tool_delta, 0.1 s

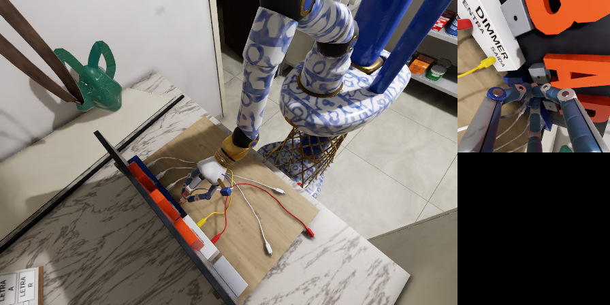R -159 618 227, -71 49 -50, -69 -61 39, 5, tips 0 -12 145, 4 2 141, -10 9 145. Base. Camera 772, -5 85 52, 100 6 0

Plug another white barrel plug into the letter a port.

R501501505500500500495t500508496i497499498m511491493 B500500500
